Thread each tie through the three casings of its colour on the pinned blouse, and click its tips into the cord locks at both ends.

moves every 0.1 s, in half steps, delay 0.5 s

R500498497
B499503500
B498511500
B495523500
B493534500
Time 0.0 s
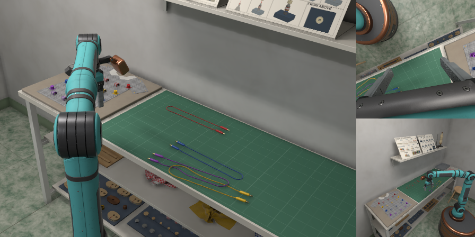C532 R421708611500600500438500578110

B490544500
B489553500
B487560500
B486564500
B486566500
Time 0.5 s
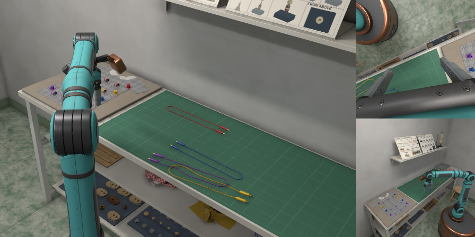C532 R416708615500600500438500578110

B486567500
B486565500
B487561500
B488555500
B490548500
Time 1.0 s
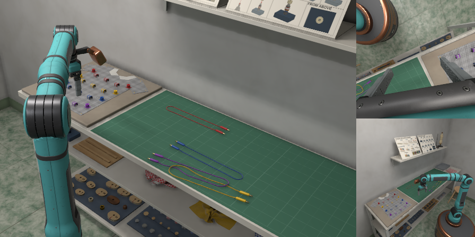C532 R392708635500600500438500578110

B492539500
B494529500
B496517500
hold
hold
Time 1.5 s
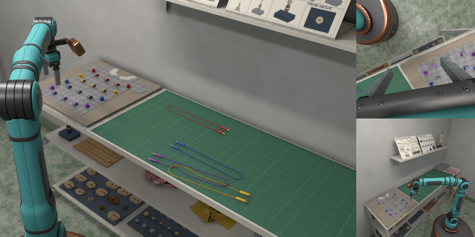C532 R367708655500600500438500578110

hold
hold
hold
hold
hold
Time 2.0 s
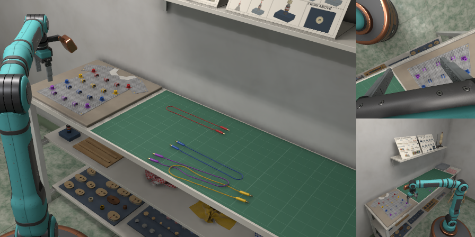C532 R359708662500600500438500578110

R519516490500506500460
R540538484500512500460
R568564476500518500460
R585582473500522500460
R600594468500526500460
R605594465501530499500
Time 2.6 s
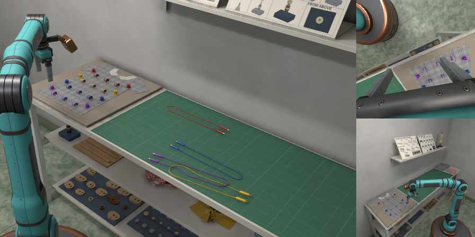C532 R359708662500600500438500578110

R617582460501532499500
R627566458501534499500
R635546456501534499500
R641528456500534497500
R644514453500534497500
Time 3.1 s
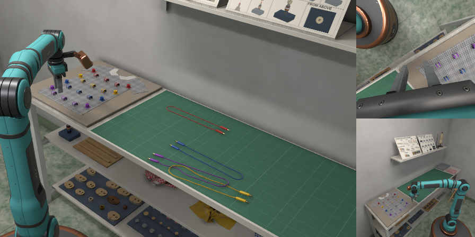C532 R376725657499600499451500587030

R647508453500536497500
R645506452500536497500
R647506453499536499500
R647506453499534499500
R647506453499534499500
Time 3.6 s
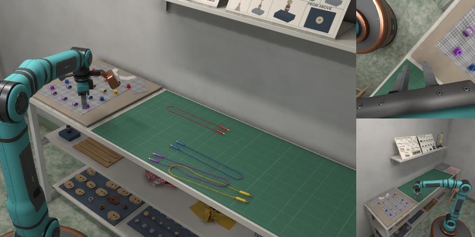C532 R405738648499600500476500597030

R647506453500534497500
R647506453500536497500
R648504455500536497500
R648506455499536499500
R647506453497536497500
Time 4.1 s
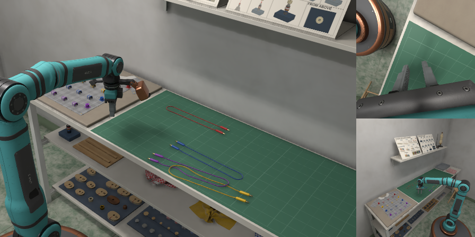C532 R438740638499600500504500600030

R647506453497534497500
R645506455500534497500
R645508455500534497500
R639516457499532499500
R628524460499526499500
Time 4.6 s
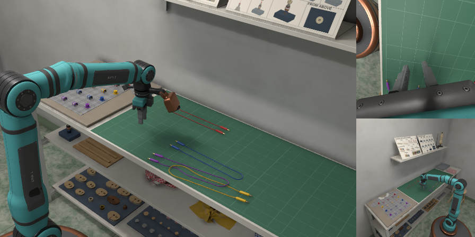C532 R471742628499600501531500595030

R601534469499518499500
R570534477
R536524488
hold
hold
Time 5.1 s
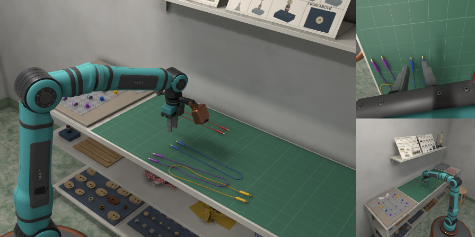C532 R503745618499600500555500584030

R499498501
hold
hold
hold
R497496500
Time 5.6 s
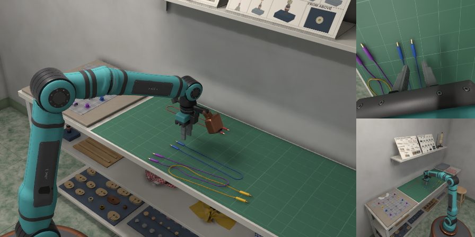C532 R516751614500600500560500580030

hold
hold
R499496499
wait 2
R496520501500502500500
R494542503500506500500
R493558501500506500500
R494556500500506500500
R496542499
R497530500
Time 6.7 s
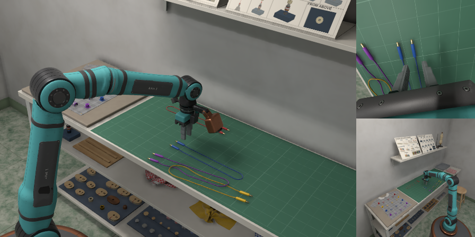C532 R515751615500600500560500580030

R497514500
R497506500
R499500499
hold
hold
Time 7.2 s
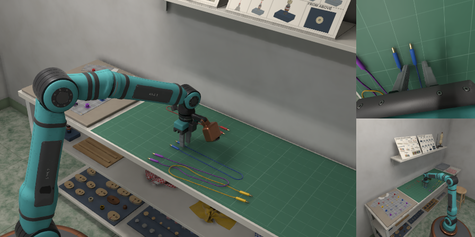C532 R515762615500600500563500578030

R499500499500500500470
R499498499
hold
hold
hold
hold
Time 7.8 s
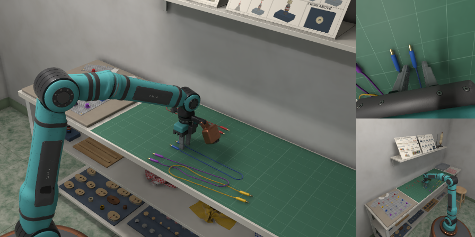C532 R515764615500600500563500578029

R497472500
R493444504
R470424521
R441426543
R411448566
R392470581
R382486588
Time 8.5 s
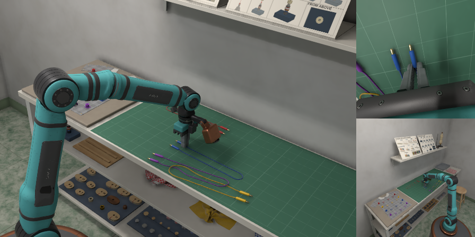C532 R514762615500600500563500578009

R381490590
R380490588
R380490588
R380490588
R381490590
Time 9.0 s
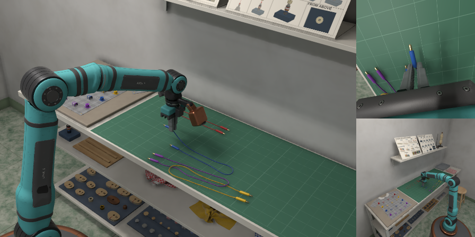C532 R498750627501600499563500578009

R381490590
R381492590
R381492590
R381490590
R381490590501502501500
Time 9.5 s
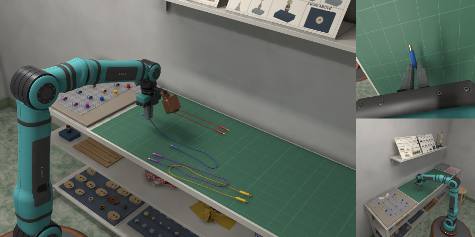C532 R471748647501600499563500578009

R381490590
R382494588
R385500586
R392512581
R404524573
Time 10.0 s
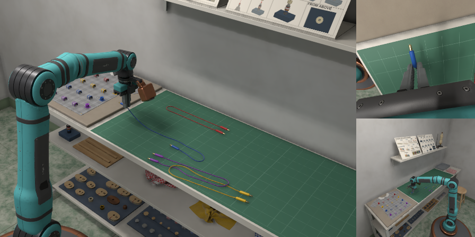C532 R445746668501600499563500578009

R424532559
R444532543
R467520523
hold
R497498500
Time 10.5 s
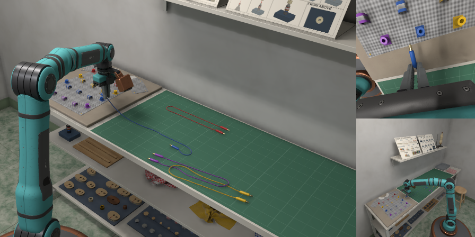C532 R419747687501600500563500577009

hold
hold
hold
hold
R501498496
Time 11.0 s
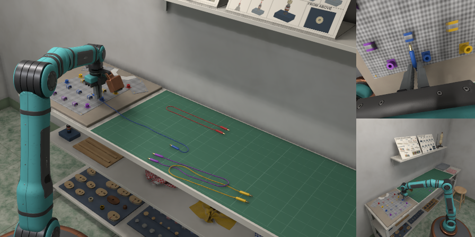C532 R409752695500600500563500577009

hold
R501496496
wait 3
R500508497500498500500
R501518496500496500500
R500526497
R499524499
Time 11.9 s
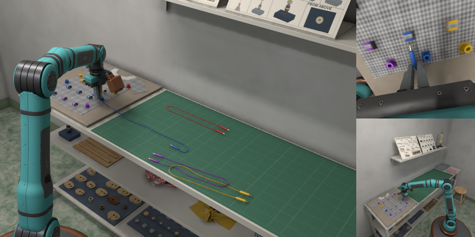C532 R410752695500600500563500577009

R496520501
R493512504
R483506511
R471500522
R463498528
R461496529
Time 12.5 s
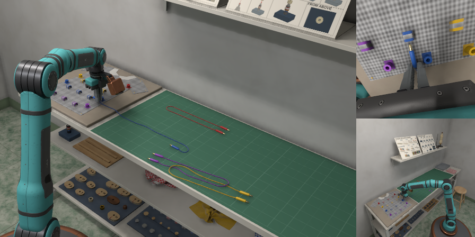C532 R410756695500600500562500578009

R470496521
R479496515
hold
R496496501501500501521
hold
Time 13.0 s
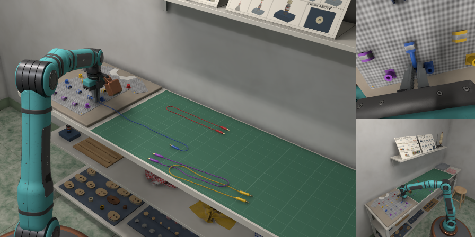C532 R405758698500600500562500578009

hold
R500498497
R497498500
R483498511500502500500
R467496523
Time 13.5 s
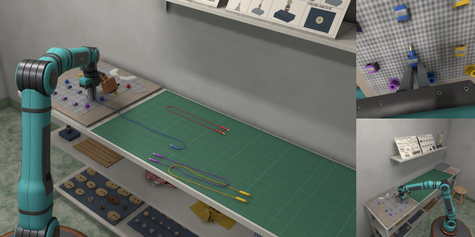C532 R401758702500600500562500578021

R457498530
R460496530
R474496519
R489498508500502500500
hold
hold
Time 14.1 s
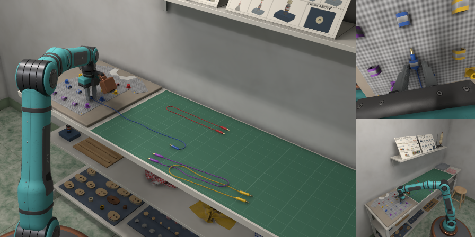C532 R398758704500600500563500578030

R500496497
R500496497500500500470
hold
hold
hold
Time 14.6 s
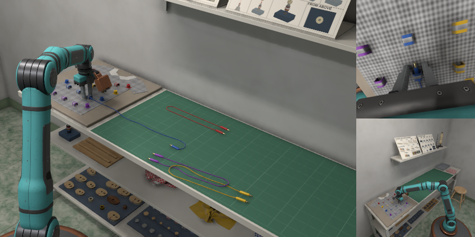C532 R393758708500600500563500577030

R497496500
R481496512
R464496526
R457498533
R461498529
R476498518
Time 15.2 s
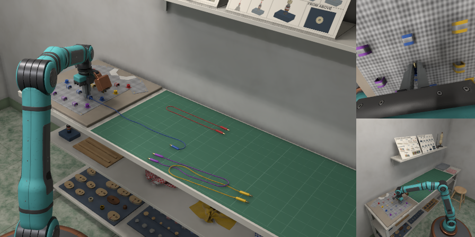C532 R393758708500600500563500577009

R487496507501500501510
R497496500501500501508
hold
hold
R503498494
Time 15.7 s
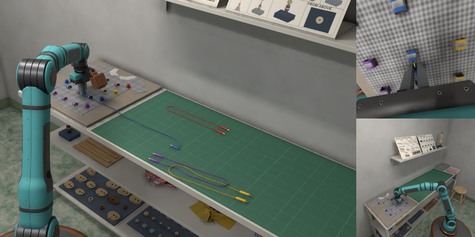C532 R386758714500600499564500577009

R519498482
R536496468
R543496461
R539496465
R524498476
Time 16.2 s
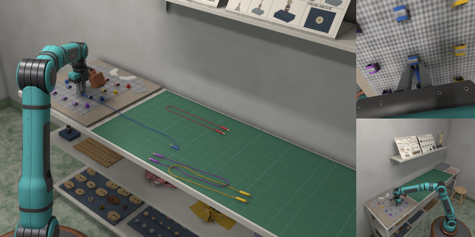C532 R385758715500600500563500577017

hold
hold
hold
R499496499501500499483
hold
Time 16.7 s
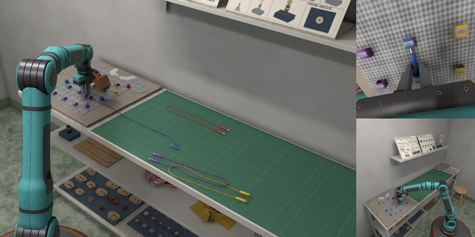C532 R392758709499600500563500577017

hold
hold
R493498504
R480498514
R470498523
R463496528
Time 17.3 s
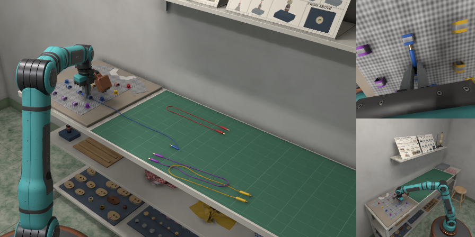C532 R393758708500600500563500577009

R467496526
R474496519
R484496510
hold
R499498499500500500521
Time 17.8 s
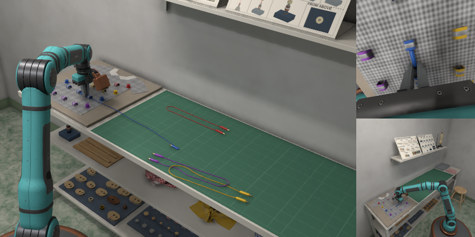C532 R390758710500600500563500577009

hold
hold
R500496497
R490496504
R474496517
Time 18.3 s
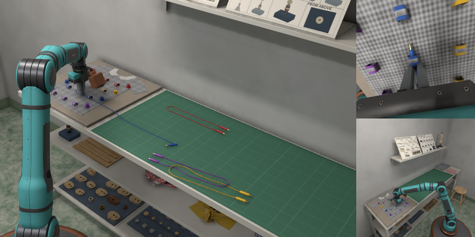C532 R385758715500600500563500577009

R461498529
R457498533
R467498526
R481496512
hold
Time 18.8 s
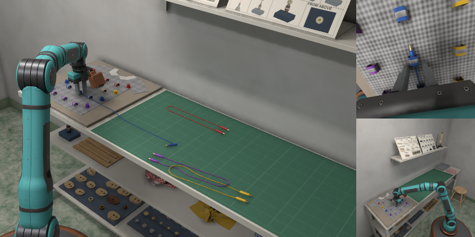C532 R384758715500600500563500577030

R499496499
hold
hold
hold
R500496497500500500470
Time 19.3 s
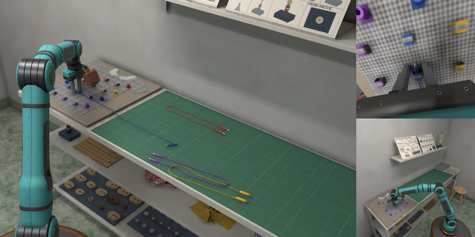C532 R377758721500600500563500577030

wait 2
R500498497
R497498500
R481498512
R464498526
R457498533
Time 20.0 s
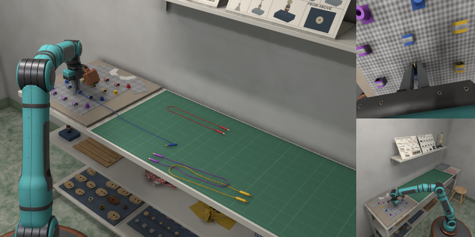C532 R377758721500600500563500577009

R460496530
R476496518
R489496505501500501510
R497496500501500501508
hold
hold
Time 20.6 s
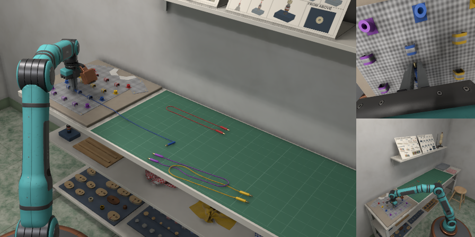C532 R372758725500600500563500577009

R503496494
R517496481
R535496467
R543496461
R540496467
